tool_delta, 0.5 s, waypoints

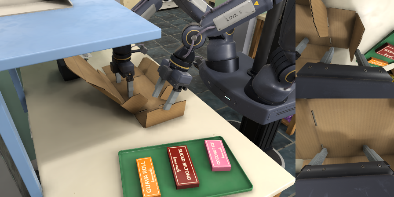R -100 527 829, -1 100 -1, 47 0 -89, 109. L 40 462 644, -40 91 -15, 45 5 -89, 64. Base. Camera 542, -1 58 82, 100 1 0

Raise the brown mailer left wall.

R503499509500501500501 L489510477503500499499 B500500500
